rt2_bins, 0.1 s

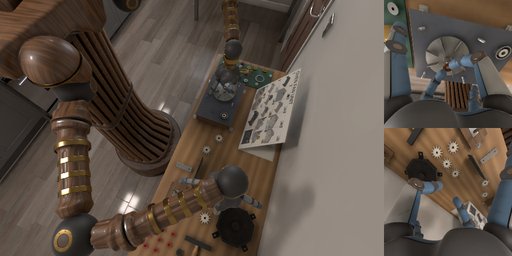R 632 -437 1136, 0 0 -100, 10 99 0, 44, tips 0 -32 179, 146 0 157, 0 32 179, -146 0 157. L 577 159 990, 1 0 -100, 72 -69 1, 15, tips 0 17 163, 121 0 175, 0 -18 163, -124 0 174. Base. Camera 559 -538 1938, -11 39 -91, 98 22 -2

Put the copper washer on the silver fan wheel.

0 128 128 128 128 128 128 198 128 128 128 128 128 128 128 128 128 128 128 128 128 130 128 128 128 128 255 128 128 128 128 128 128 128 128 128 128 128 128 128 128 128
